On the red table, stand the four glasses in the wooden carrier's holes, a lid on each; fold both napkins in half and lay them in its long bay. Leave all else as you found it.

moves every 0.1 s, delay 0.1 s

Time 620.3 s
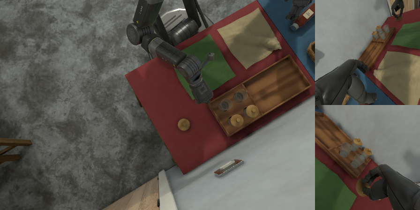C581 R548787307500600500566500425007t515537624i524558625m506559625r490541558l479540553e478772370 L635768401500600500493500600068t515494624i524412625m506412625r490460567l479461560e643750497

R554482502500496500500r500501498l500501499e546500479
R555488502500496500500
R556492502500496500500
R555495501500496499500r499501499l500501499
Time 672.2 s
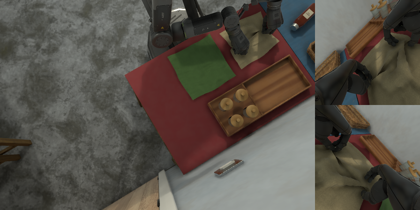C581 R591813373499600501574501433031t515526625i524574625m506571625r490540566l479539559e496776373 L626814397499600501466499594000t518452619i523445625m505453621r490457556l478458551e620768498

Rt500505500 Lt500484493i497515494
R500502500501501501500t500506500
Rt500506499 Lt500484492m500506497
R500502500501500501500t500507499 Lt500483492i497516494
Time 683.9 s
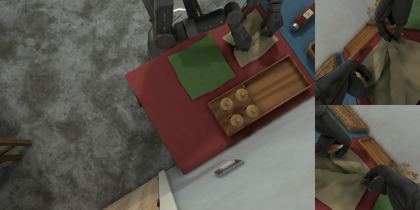C581 R591805374498600502574503433000t517556621i523570625m506566625r490543556l478542551e499775371 L626813395499600502471498596016t515474624i524444626m507444626r490460566l479461560e621768495

L499502499i500506499m500506499
L499502500i500506499m500506499
Lm500505500
Lt501494499i499502499m499501499
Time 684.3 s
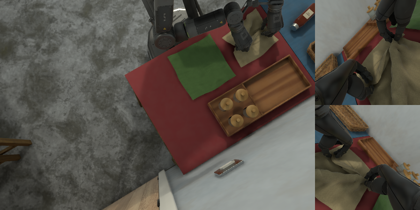C581 R592805374498600502574503433000t517556621i523570625m506566625r490543556l478542551e499775371 L626814394499600503471497596009t514474624i524450625m507451625r490460566l479461560e621768494

Lt502484497i497506498m499505497r500500498l500500498
Lt502476494i496510496m499508495r500500497
Lt502479493i497512495m499509495l501500497
Lt502484494i497511495m499508496r500500497
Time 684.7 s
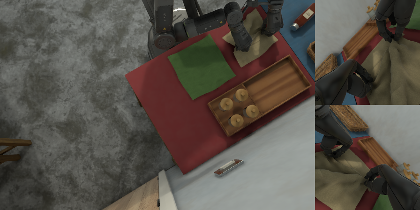C581 R591805374498600502574503433000t517556621i523570625m506566625r490543556l478542551e499775371 L626814394499600503471497596000t516460621i522454624m506457622r490460564l479461558e621768494

Lr500500497l501500497
Lt501485494r500500497
Li498512494r500500497l500500498
Li499513494r499500497l500500498
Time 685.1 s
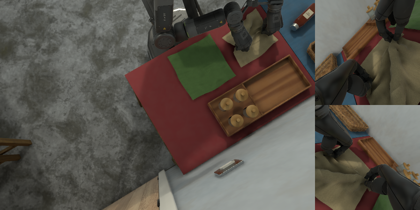C581 R591805374498600502574503433000t517556621i523570625m506566625r490543556l478542551e499775371 L626814394499600503472497596000t515459622i521452625m505459621r491460561l480461555e621768494

Ll500499498
L500499500t502487495i496509496m500504498r500499498l500499498
L500498500t502489496
L500496499m500503499r500499499l500499499
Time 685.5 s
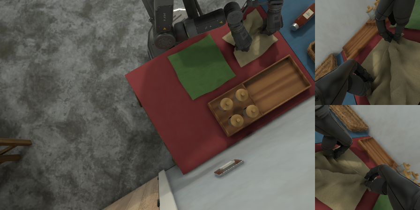C581 R591805374498600502574503433000t517556621i523570625m506566625r490543556l478542551e499775371 L626814395499600503471496596000t516458621i524453625m505459622r490460558l479460552e621768495

L500493499t501490496i496509496r499499499
L500490499l500499499
L500488499t501490496i496508496r500499499l500499499
L500487499r500498499
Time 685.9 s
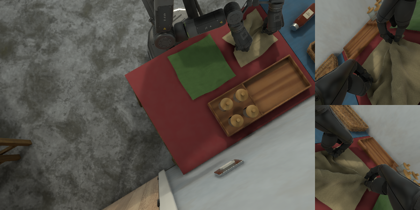C581 R592805374498600502574503433000t517556621i523570625m506566625r490543556l478542551e499775371 L626811394499600503471497596000t516459622i524453625m505459622r490459557l478459551e622768494

L500488500t501490497i497509496
L500490500i498506497m500499499
L500494500t501491497i498506497
L500497499
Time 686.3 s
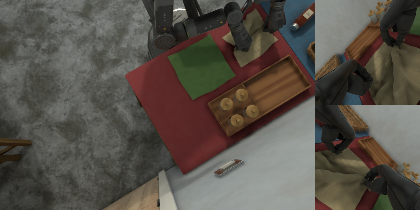C581 R592805374498600502574503433000t517556621i523570625m506566625r490543556l478542551e499775371 L626807394499600503471497596000t516458622i523451625m505457622r490457556l478458551e623767494

L499498499t500501500i499503499m500497501r500499498l500499499
Lt499506501i500501499m500495502r500499500l500499500
Li500501499m500495502r500501502l501501502
Li500501500r500501502l500501501
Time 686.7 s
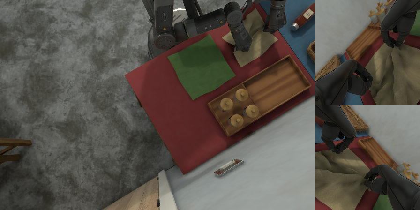C581 R592805374498600502574503433000t517556621i523570625m506566625r490543556l478542551e499775371 L626806394499600503471497596000t516460622i524450625m505455623r490457555l478457550e623767494

L500500501t499505501i500498501m500495502r500501502l500501501
L499500504499500499500t499510502i501488502m501487502r500501502l500501501
L498500506t500515502i501481501m501482501r500502506l501501505
L497501507499500500500t500514501i500482500m501480500r500501504l501501504
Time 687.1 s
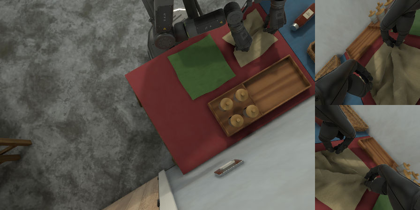C581 R592805374498600502574503433000t517556621i523570625m506566625r490543556l478542551e499775371 L626806395499600502471498596011t515469624i524443626m506443626r490458559l478459552e623767496

L498501506499500500500t500509500i499486499m500486500
L498501506r500500502l501502503
L498500506499500500500m500497500
L498500506499500500500r500500502l500501502
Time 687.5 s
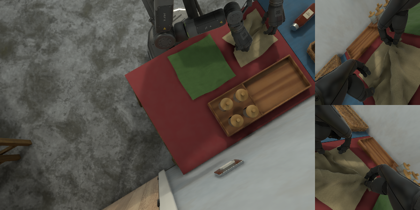C581 R592805374498600502574503433000t517556621i523570625m506566625r490543556l478542551e499775371 L625807398499600501471499596039t515480624i523426626m506426626r490459563l479461557e622766499

L498500505r500500502
Lr500500502l500499501
L500500500
hold
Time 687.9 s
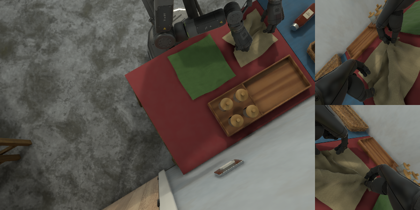C581 R591805374498600502574503433000t517556621i523570625m506566625r490543556l478542551e499775371 L624807400499600500471500596040t515481624i523426626m506425626r490460566l479461559e622766501

hold
hold
L500504499
L500508499
L499510500501500500500
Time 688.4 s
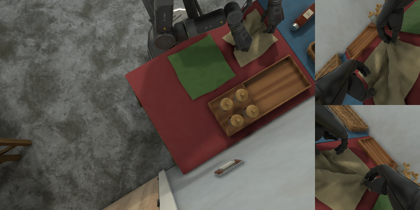C581 R592805374498600502574503433000t517556621i523570625m506566625r490543556l478542551e499775371 L625809400499600500471500596040t515481624i523426626m506425626r490459566l479461559e622766501

L499510499
L499510499
L500509499
L500506500
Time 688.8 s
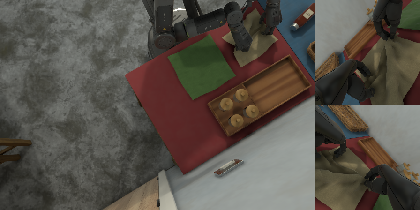C581 R592805374498600502574503433000t517556621i523570625m506566625r490543556l478542551e499775371 L625813400499600501471499596040t515481624i523426626m506425626r490459566l479461559e620767501

Lt500497500i500504500m500503500
Lt500495500i500505500m500505500
Li500506500
L499502500t500496500i500507500m500506500
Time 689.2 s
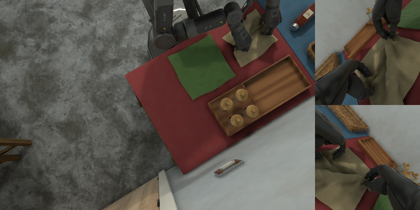C581 R591805374498600502574503433000t517556621i523570625m506566625r490543556l478542551e499775371 L625813400500600500471499596033t515477624i524428626m506430625r490459566l479461559e620767501

Lt500496500i500507499m500505500
L499502501t500496500i500503499m500506500
L499502501502500500500t500496500m500506500
Lt500496500m500506500
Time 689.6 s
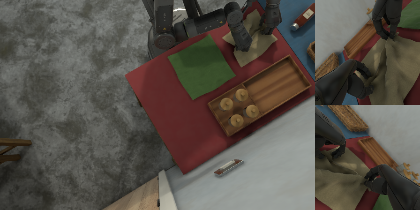C581 R591805374498600502574503433000t517556621i523570625m506566625r490543556l478542551e499775371 L625813399500600501471499596024t515472624i524432625m506434626r490459566l479461559e620767501

Lt500496500m500501499
Lt500496500
L500501502501500501500t500496500
L500501501t500496500
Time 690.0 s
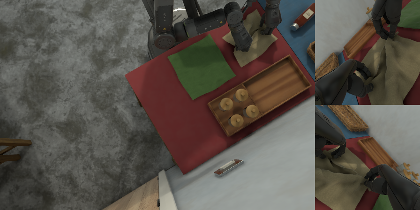C581 R591805374498600502574503433000t517556621i523570625m506566625r490543556l478542551e499775371 L624813400499600501471499596019t515467624i524431625m506435625r490459566l479461559e620767501

Lt500496500i500500501
Lt500496500i500501500
Lt500496500
Lt500496500
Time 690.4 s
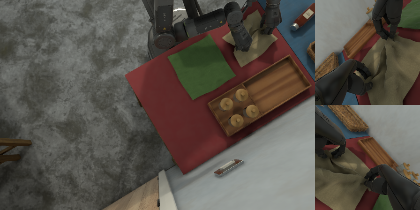C581 R591805374498600502574503433000t517556621i523570625m506566625r490543556l478542551e499775371 L624813400499600501471499596014t516463624i524431625m506435625r490459566l479461559e620767501

Lt499496500
Lt499496500
Lt500495500
Lt500494500
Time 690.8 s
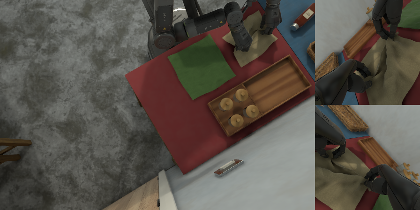C581 R591805374498600502574503433000t517556621i523570625m506566625r490543556l478542551e499775371 L624813400499600501471498596010t515458625i524431625m506435625r490459566l479461559e620767501

hold
L500501500501500500500
Lt501489496i499507499m500506499r500500499l500500499
Lt502482493i499511498m499510497r500500497l500500497
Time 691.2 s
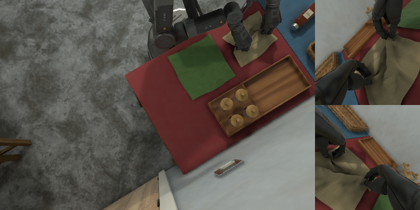C581 R591805374498600502574503433000t517556621i523570625m506566625r490543556l478542551e499775371 L624813400499600502471498596003t515453624i524432625m506437625r490459566l479461559e620767500

Lt502480491i499513497m499511496l501500497
Li499510497m499510496r500500497
Lr500500497l501499498
Ll500500498
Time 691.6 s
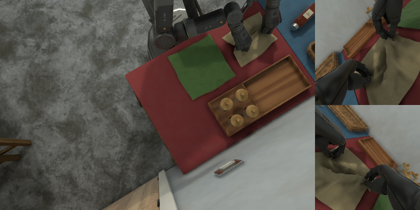C581 R591805374498600502574503433000t517556621i523570625m506566625r490543556l478542551e499775371 L624814400499600502471498596000t516449623i524437625m505439624r490460562l479461556e620767500

Lt501484493r500500497l500500498
Ll500500498
Lr500499497l500499498
Ll500499498
Lr499499498
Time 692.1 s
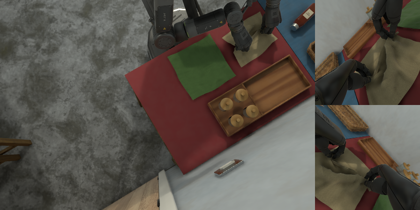C581 R591805374498600502574503433000t517556621i523570625m506566625r490543556l478542551e499775371 L624814400499600502471498596000t516449623i524437625m505439624r490459559l479460553e620767500

L500500500t501485494i499508498m500509497l500499499
L500498500t501486494r500499499
L500496500l500499499
L500493500r500499499
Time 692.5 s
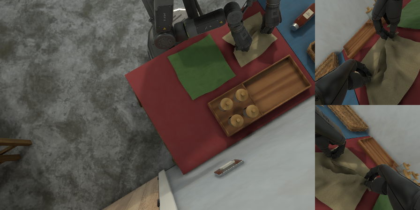C581 R592805374498600502574503433000t517556621i523570625m506566625r490543556l478542551e499775371 L624813400499600502471498596000t516449623i524437625m505439625r490458557l478459551e621767500

L500489499
L500486499
L500485499e508496498
L500486499r500499500
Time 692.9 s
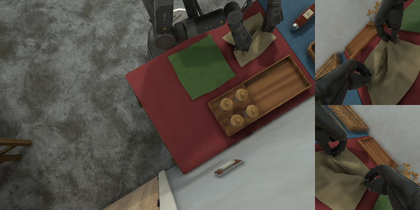C581 R591805374498600502574503433000t517556621i523570625m506566625r490543556l478542551e499775371 L624808400499600502471498596000t516449623i524437625m505440625r490458556l478458551e622766500

L500490499
L500494500
hold
hold
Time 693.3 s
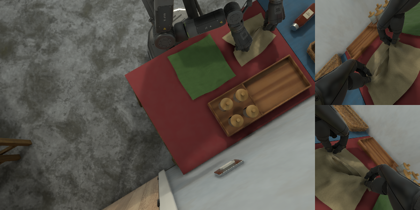C581 R592805374498600502574503433000t517556621i523570625m506566625r490543556l478542551e499775371 L625805400499600502471498596000t516449623i524437625m505440625r490457556l478458551e624765500

hold
R500486496 L501486495
R501473492 L503472490
R502465490500501499500 L504465487t501486494
R503465489e515494487 L503465486
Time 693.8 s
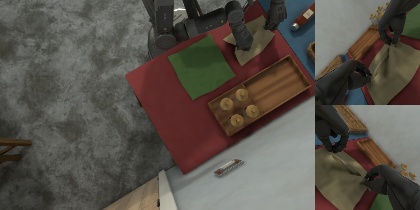C581 R592798372498600502574503433000t517556621i523570625m506566625r490543556l478542551e502774369 L625798398499600502471498596000t516449623i524437625m505440625r490457556l478458551e627765495

R503466487e516492486 L504465485
R504467484 L505467481499500500500
R505471479499500500500 L508470475
R507474472499501499500 L509474468
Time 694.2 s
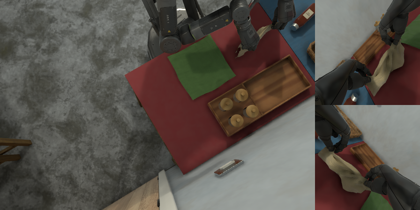C581 R594784366499600502574502432000t517556621i523570625m506566625r490543556l478542551e509771363 L628784391499600501471499596000t516449623i524437625m505440625r490457556l478458551e632764484

R508479466 L511479462
R509484463 L512484459499501499500
R508488467499501500500 L511488463
R506491474 L508490471
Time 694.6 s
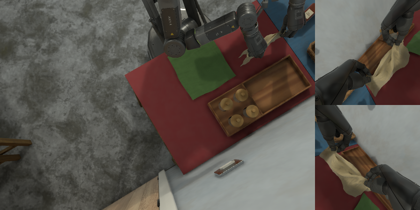C581 R598776352499600501573501432000t517556621i523570625m506566625r490543556l478542551e513767357 L633776375500600501472499596000t516449623i524437625m505440625r490457556l478458551e635761466

R503494485 L504493483
R501497494 L501497494
L500499500
R500499501500500499500
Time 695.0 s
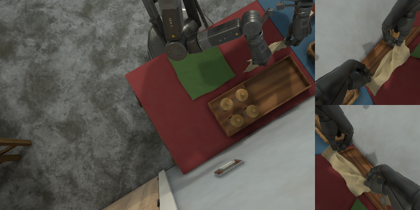C581 R599774346499600500573501431000t517556621i523570625m506566625r490543556l478542551e514765355 L635774368500600501472499596000t516449623i524437625m505440625r490457556l478458551e635760462

hold
hold
hold
hold
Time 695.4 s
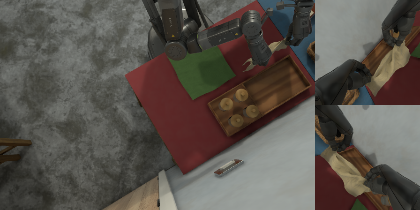C581 R599774346500600500573500431000t517556621i523570625m506566625r490543556l478542551e514765355 L635774368500600500472500596000t516449623i524437625m505440625r490457556l478458551e635760462

R498498501 L499498501
R498498502
hold
hold
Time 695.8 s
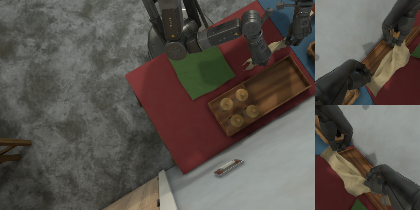C581 R599774347500600500573500431000t517556621i523570625m506566625r490543556l478542551e513765355 L635774369500600500472500596000t516449623i524437625m505440625r490457556l478458551e635760462

hold
hold
hold
hold
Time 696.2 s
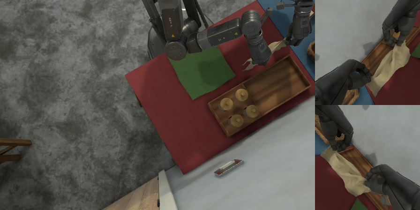C581 R599774347500600500573500431000t517556621i523570625m506566625r490543556l478542551e513765355 L635774368500600500472500596000t516449623i524437625m505440625r490457556l478458551e635760462

hold
hold
R505506488499500499500 L504506488499500500500
R510513475 L510513476498500500500
R513518467499500499500 L513518468498500499500
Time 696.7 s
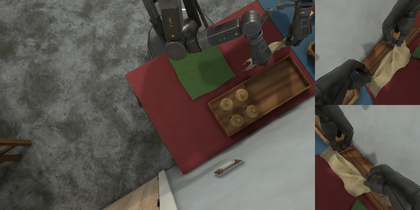C581 R601776344501600500573499431000t517556621i523570625m506566625r490543556l478542551e513765355 L636776365500600499472500596000t516449623i524437625m505440625r490457556l478458551e634760459

R515519466498500498500e500495492 L515519466497500499500
R515520467 L515519467497500499500
R514521469498500498500 L515521469497500499500
R513522473498500498500 L514521472
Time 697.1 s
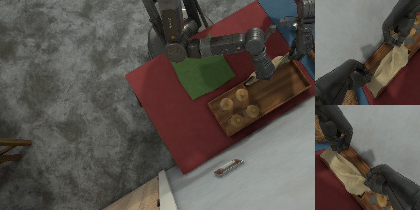C581 R607785329502600498573497431000t517556621i523570625m506566625r490543556l478542551e514763352 L643784351500600497472503596000t516449623i524437625m505440625r490457556l478458551e632759450

R513522476498500498500 L513523476497499499500
R513523477498500498500 L513523477
R513524477498500497500 L513524477497500499500
R513524478498500498500 L514523477497500499500
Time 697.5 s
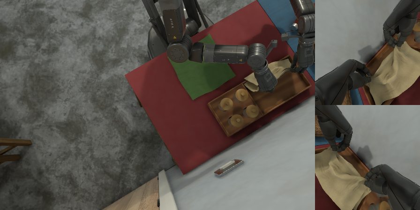C581 R613793320504600496572495431000t517556621i523570625m506566625r490543556l478542551e516762352 L648793342501600494472506596000t516449623i524437625m505440625r490457556l478458551e630758445

R513523477498500498500 L513524478497500499500
R513522479498500498500 L512523479
R511521482498500498500 L511521481498500499500
R508518487 L508518486
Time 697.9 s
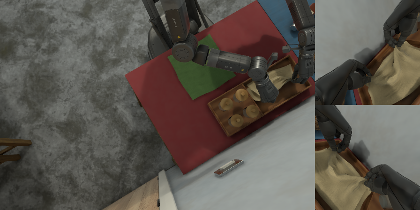C581 R619805309507600494572491432000t517556621i523570625m506566625r490543556l478542551e523760352 L655805331502600491472509596000t516449623i524437625m505440625r490457556l478458551e627753432

R505514492 L505514492
R502508497 L502507497
L500501500
hold
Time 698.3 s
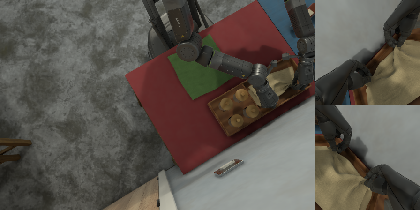C581 R621811306507600493572490432000t517556621i523570625m506566625r490543556l478542551e526760353 L657810327502600490472510595000t516449623i524437625m505440625r490457556l478458551e625751428

hold
hold
hold
R500499500t499505497m500493497r500500501l500500501 L500499500t501490495i499506498m501507497l500500501
R501498499t498491501i500495499m500497498r500499504l501498502 L500499499t500504500i499502499m501501499r500500503l500500503
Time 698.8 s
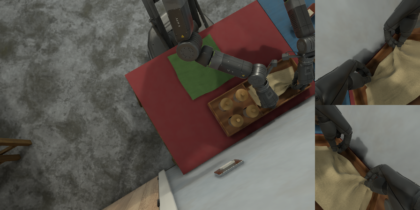C581 R621811306507599493572490432000t517556621i523570625m506566625r490543556l478542551e526760353 L657810328503599490472510595000t516449623i524437625m506440625r490457556l478458551e625751428

R502498499t498477503i500498500m500501500r500498508l501499504 L500498498t499517501i500496500m501494500r500504506l501502506
R503498498t499475503m500503501r500499506l500498504 L501498497t499520501i500494501m500492501r500503508l501502507
R503499498t499478501m500504501l500499503 L501498496t499522501m500492501
R503498497t499488500i500501500r500500502 L500498496t499513500m500497500r500499503l500501503
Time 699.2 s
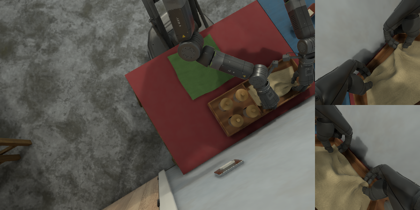C581 R623810305508599493572490432022t516530624i523567625m506567625r490541563l478540556e527759353 L658810326502599490472510595022t515469624i524432626m506433625r490460564l479460558e625749426

R502498497r500500502l501500502 L500497496m500499500r500500502
R503496497i500501500m500502500r500500502 L501496496t500501500
R502490498t500497500i500503500m501506500l500500502 L500490498t500503500i500497500m500495500
R500482500m501507501r500499501l500500502 L499482500m500495500
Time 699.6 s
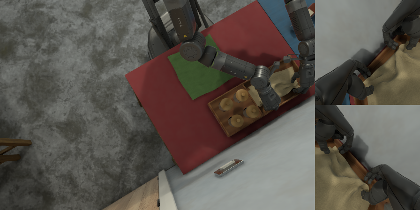C581 R624809304508599493572490432029t515525624i523569625m506569625r490541565l479539558e529758352 L658808324502599490472510595030t515475624i524431626m506431625r490460566l478461560e624747424

R498472503m500503500 L498472504m500497500
R497467505 L498467506
R497476504m500499500e496495493 L498476505m500501500
hold
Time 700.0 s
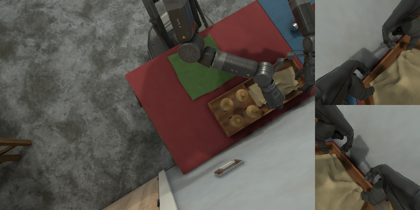C581 R623798305508599493572490432034t515523624i523571625m506572625r490540566l478539559e527757350 L657798325503599490472510595034t515477624i524429626m506428625r490460566l478461560e628748428

L499499501500500500500
hold
hold
hold
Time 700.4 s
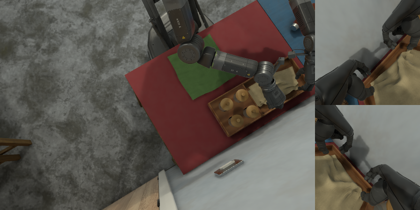C581 R623798305508599493572490432034t515523624i523571625m507572625r490540566l478539559e527756349 L657798325503599490472510595034t515478624i524429626m506429625r490460566l478461560e628748428

hold
R500498501
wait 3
R496484502t500493500i500506500m500506500 L494486503t500506500i500494500m500494500
R490470504500501500500t500489500i500511500m500511500 L487476506t500511500i500489500m500489500
R476465509 L474483511501499500500
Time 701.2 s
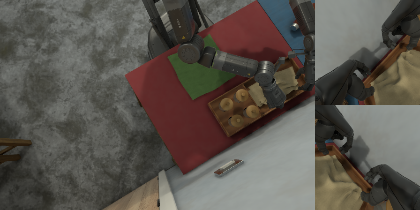C581 R622794305508599493572490431041t515519624i523575625m507575625r490540566l478539559e525756348 L656794326503599490472510595041t515481624i524425626m506425625r490460566l478461560e628749430

R462470514501502501500 L462497516
R454477516 L456504518501498501500
R452483517502502501500 L456505519502498501500e490519516
R450491517502502502500 L456506519502498501500
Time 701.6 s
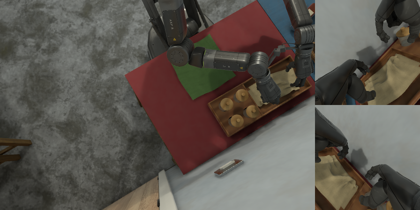C581 R607782310507600494570490430055t515512624i523582625m507583625r490540566l478539559e509759346 L640793332502600491470509595055t515488624i524418626m506418625r490460566l478461560e624758438

R449497518502502502500 L457505518502498500500
R448500518502503502500 L456505518
R448501518e451500506 L456505519501499501500
R449505518502502502500e449497507 L457506519502498501500
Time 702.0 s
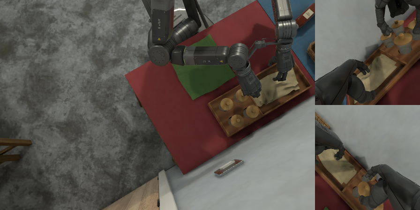C581 R585781317505600495568493427055t515512624i523582625m507583625r490540566l478539559e490761348 L622795339502600493467507594056t515488624i524418626m506418625r490460566l478461560e617766443

R450509518502502502500 L457505518502498501500
R451514518501503502500 L456505518
R452518518501502501500 L457505519501499501500
R453520517501502501500 L457505519502498501500
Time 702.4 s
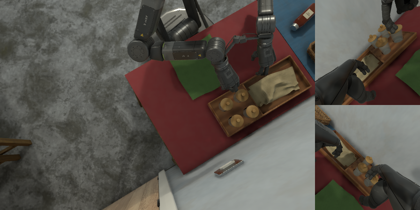C581 R564786324503600497565496425055t515512624i523582625m507583625r490540566l478539559e468758354 L603798346501600495465505594056t515488624i524418626m506418625r490460566l478461560e608771447

R453520517501502501500 L457505519
R454520517502502502500 L457506519502498500500e478508506
R454521517502502502500 L457505518502498500500
R454520516501502501500 L458505517
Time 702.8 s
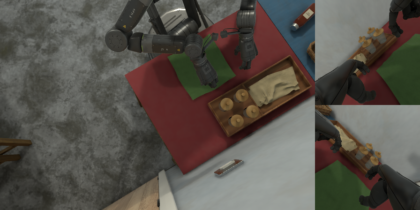C581 R544794330502600499563498423055t515512624i523582625m507583625r490540566l478539559e447749362 L585800354501600498462502593056t515488624i524418626m506418625r490460566l478461560e599775450

R455520515501502501500 L460506517501499501500e489503502
R466517513501502501500 L469506514502499501500e497500499
R477514509 L480505509e501499496
R489508504 L489504505e503498496
